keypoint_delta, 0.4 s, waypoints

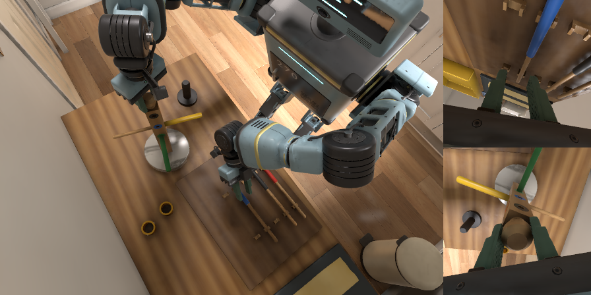R -147 578 347, 0 100 -2, -60 -2 -80, 35. L 116 828 175, 26 75 -61, 80 18 57, 29. Base. Camera 925, 5 93 37, 100 -5 0

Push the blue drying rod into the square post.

R500500500494500493506500508 L497527493515499512516505508 B500500500
